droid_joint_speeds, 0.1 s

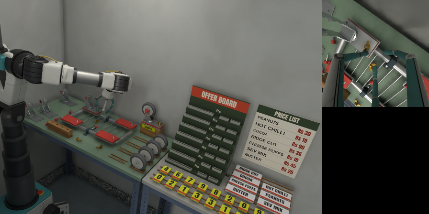R joints 80 47 -103 81 -78 60 -66, 551 -157 54, -2 29 -96, 9 -95 -29, 56, tips 0 -31 199, 31 18 200, -32 18 200. Torso joints 421. Base. Camera -736 -1220 981, 81 38 -45, 49 -86 13

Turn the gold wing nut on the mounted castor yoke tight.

[0.02, -0.01, 0.01, 0.02, -0.01, 0.02, 0.04, 0.67, 0.000, -0.012, -0.004, 0.000, 0.000, 0.000, 0.000, 0.000, 0.000, 0.000, 0.000, 0.000, 0.00]
